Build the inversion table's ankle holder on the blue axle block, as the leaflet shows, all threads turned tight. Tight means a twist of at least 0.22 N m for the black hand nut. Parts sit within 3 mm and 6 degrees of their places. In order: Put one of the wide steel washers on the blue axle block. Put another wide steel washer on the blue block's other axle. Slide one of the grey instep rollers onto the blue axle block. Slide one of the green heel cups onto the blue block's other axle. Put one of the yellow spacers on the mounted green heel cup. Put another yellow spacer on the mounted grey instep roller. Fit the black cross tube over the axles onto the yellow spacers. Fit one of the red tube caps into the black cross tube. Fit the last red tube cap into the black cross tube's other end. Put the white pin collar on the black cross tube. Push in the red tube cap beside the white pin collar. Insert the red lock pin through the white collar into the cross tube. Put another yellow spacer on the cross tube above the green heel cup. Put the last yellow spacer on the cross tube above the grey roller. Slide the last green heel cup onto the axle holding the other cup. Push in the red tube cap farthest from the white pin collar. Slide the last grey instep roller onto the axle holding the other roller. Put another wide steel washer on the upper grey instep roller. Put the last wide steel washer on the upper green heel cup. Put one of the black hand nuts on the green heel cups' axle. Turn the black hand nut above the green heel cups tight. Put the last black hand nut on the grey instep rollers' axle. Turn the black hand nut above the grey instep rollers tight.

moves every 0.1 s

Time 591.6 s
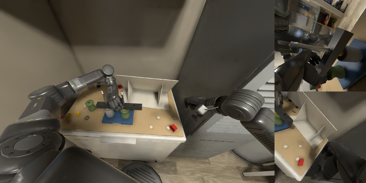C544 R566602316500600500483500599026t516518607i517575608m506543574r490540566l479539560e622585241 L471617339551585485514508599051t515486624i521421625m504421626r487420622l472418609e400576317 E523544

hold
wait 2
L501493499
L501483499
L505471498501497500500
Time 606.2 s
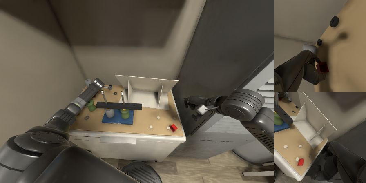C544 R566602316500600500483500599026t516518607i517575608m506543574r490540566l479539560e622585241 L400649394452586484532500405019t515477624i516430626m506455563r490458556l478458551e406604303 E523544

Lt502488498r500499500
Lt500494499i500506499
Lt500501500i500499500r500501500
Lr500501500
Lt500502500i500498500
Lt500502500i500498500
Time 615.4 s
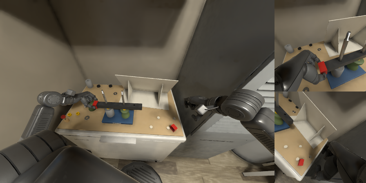C544 R566602316500600500483500599026t516518607i517575608m506543574r490540566l479539560e622585242 L431618342550586497494500400019t515477624i516431625m506455563r490457556l478459551e392611251 E523544

L507499500
L507499500
L507499499
L507499499
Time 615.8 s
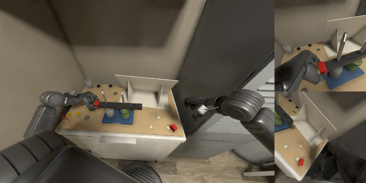C544 R566602316500600500483500599026t516518607i517575608m506543574r490540566l479539560e622585242 L433618342550586497494500400019t515477624i516431625m506455563r490457556l478459551e393612251 E523544

L507499500
L506499500
L504499500
L503499500
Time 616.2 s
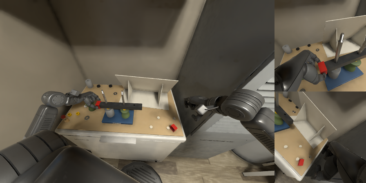C544 R566602316500600500483500599026t516518607i517575608m506543574r490540566l479539560e622585242 L435618342550586497494500400019t515477624i516431625m506455563r490457556l478459551e393612252 E523544

L503499500
L503499499
L503499499
L504499499
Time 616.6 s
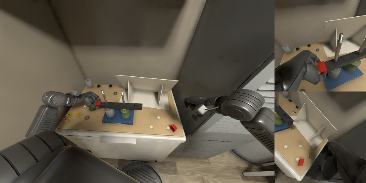C544 R566602316500600500483500599026t516518607i517575608m506543574r490540566l479539560e622585242 L436618342550586497494500400019t515477624i515431625m506455563r490457556l478459551e393612252 E523544

L505499500
L501499500
Lt503485497i501513497
hold
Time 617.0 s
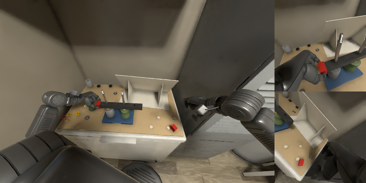C544 R566602316500600500483500599026t516518607i517575608m506543574r490540566l479539560e623585242 L436618342550586497494500400019t515477624i515431625m506455563r490457556l478459551e393612252 E523544

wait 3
Lt502489498i502510498
Lt501496499i501503499
Lt500501500i500499500
Lt500501500i500499500
Lt500502500i500499500
Lt500502500i500498500
Lt500506500i500494500m500501502r500501501l500501501
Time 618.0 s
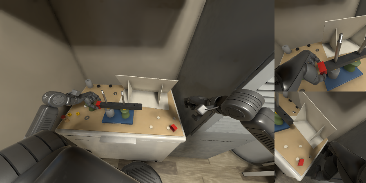C544 R566602316500600500483500599026t516518607i517575608m506543574r490540566l479539560e622585242 L436618342550586497494500400023t515479624i515428625m506455563r490457556l478459551e393612252 E523544

Lt500507500i500492500m500501505r500501502l501502503
Li500494500m500502507r500502506l501502505
Lm500501507r500501504l500500504
Lm500500506r500501507l500500503
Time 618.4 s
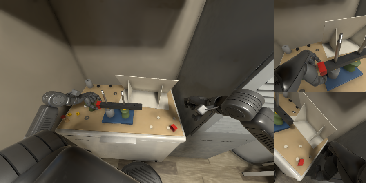C544 R566602316500600500483500599026t516518607i517575608m506543574r490540566l479539560e622585242 L436618342550586497494500400032t515485624i515421625m506457569r490459560l479461555e393612252 E523544

Lr500501505
Lr500501503l500500502
Lm500500501r500500502
L500498500r500500501l500500502
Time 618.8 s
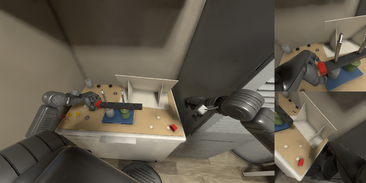C544 R566602316500600500483500599026t516518607i517575608m506543574r490540566l479539560e622585242 L436618342550586497494500400033t515486624i515421625m506457574r490460566l478460558e393612252 E523544

L497492500
L494485500l501500501
L496478500
L500473500
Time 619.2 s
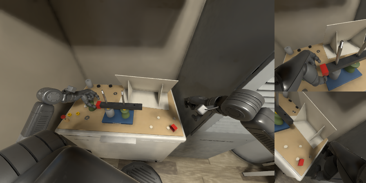C544 R566602316500600500483500599026t516518607i517575608m506543574r490540566l479539560e622585242 L434611342550586497494500400033t515486624i515421625m506457574r490460566l479460559e391610254 E523544

L505476500l500501501
L508484500
L506491500
hold
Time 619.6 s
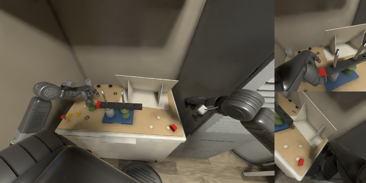C544 R566602316500600500483500599026t516518607i517575608m506543574r490540566l479539560e622585242 L436605342550586497494500400033t515486624i515421625m506457574r490460566l478461560e389608258 E523544

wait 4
L502500500
hold
L501500500
hold
hold
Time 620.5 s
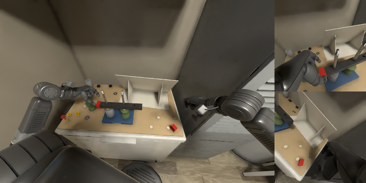C544 R566602316500600500483500599026t516518607i517575608m506543574r490540566l479539560e622585242 L436605342550586497494500400033t515486624i515421625m506457574r490460566l478461560e389608258 E523544

B500500501
B497500510
B492499525
B486497542
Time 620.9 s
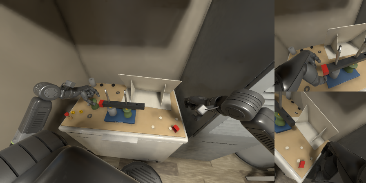C544 R566602316500600500483500599026t516518607i517575608m506543574r490540566l479539560e622585239 L436606342550586496494499400033t515486624i515421625m506457574r490460566l478461560e389608259 E523544

B481496556
B478496564
B477496568
L501499500 B479496564
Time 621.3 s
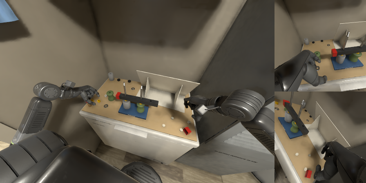C544 R566602316500600500483500599026t516518607i517575608m506543574r490540566l479539560e623585240 L436605342551586497494500400033t515486624i515421625m506457574r490460566l478461560e390608262 E523544

B482496556
B487497542
B492498525
hold
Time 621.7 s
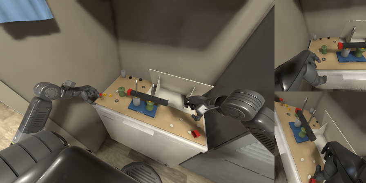C544 R567602317500600500483500599026t516518607i517575608m506543574r490540566l479539560e622585243 L436605342551586497494500400033t515486624i515421625m506457574r490460566l478461560e389608259 E523544

hold
hold
hold
hold
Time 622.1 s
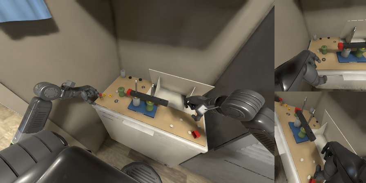C544 R566602316500600500483500599026t516518607i517575608m506543574r490540566l479539560e622585241 L436606342550586497494500400033t515486624i515421625m506457574r490460566l478461560e389608258 E523544

hold
hold
hold
hold
Ri499501501
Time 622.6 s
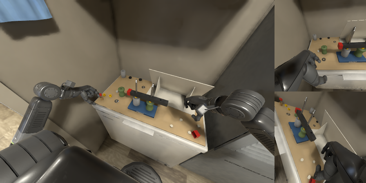C544 R566602316500600500483500599026t516518607i517575608m506543574r490540566l479539560e622585242 L436606342550586497494500400033t515486624i515421625m506457574r490460566l478461560e389608258 E523544

Rt501497506i498505508
Rt502488514i498516515
Rt501478516i499525514
Rt499476510i501520508
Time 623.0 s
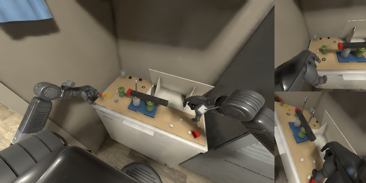C544 R566602316500600500483500599054t518501623i514598624m506543574r490540566l479539560e622585242 L436606342550586497494500400033t515486624i515421625m506457574r490460566l478461560e389608258 E523544

Rt498482503
Rt498491499i501505499
Ri500503499
hold
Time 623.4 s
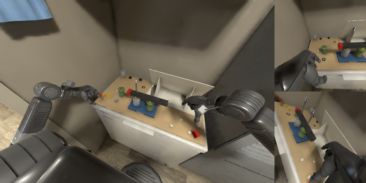C544 R566602316500600500483500599071t515488623i515606624m506543574r490540566l479539560e622585242 L436606342550586497494500400033t515486624i515421625m506457574r490460566l478461560e389608258 E523544

Rt500499500
Rt500506502i500494502
R505506498t500512502i500489502
R511513496t500511501i500489501
R517521494t500510500i500489500
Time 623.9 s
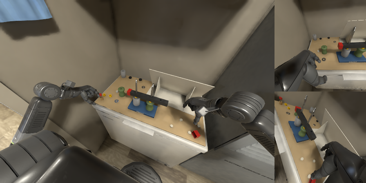C544 R568603316500600500483500599058t515497625i515597626m506543574r490540566l479539560e623586239 L436606342550586497494500400033t515486624i515421625m506457574r490460566l478461560e389608258 E523544

R520526492t500508499i500490499
R522529492t500510500i500488500
R522529492t500511500i500495500
R522529492t500504500i500494500
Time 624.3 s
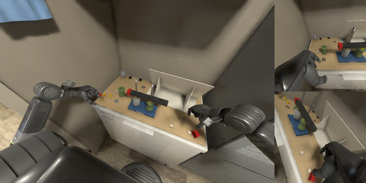C544 R575614313500600500483500599040t515508625i515583625m506543574r490540566l479539560e625588227 L436605342550586497494500400033t515486624i515421625m506457574r490460566l478461560e389608258 E523544

R522530492500501500500t500503500
R521529492t500498500i500499500
R521529492t500504500i500496500l500500499
R522529493t500499500i500499500l500501500
